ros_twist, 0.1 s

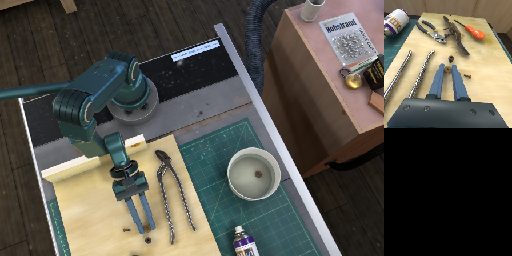R 350 -79 26, 82 -1 -57, -1 -100 0, 18. Camera 455 1 922, -32 13 -94, 37 93 0

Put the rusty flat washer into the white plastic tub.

twist: {linear: {x: 0.000, y: 0.000, z: 0.030}, angular: {x: 0.00, y: 0.00, z: 0.00}}
gripper: {position: 0.013}
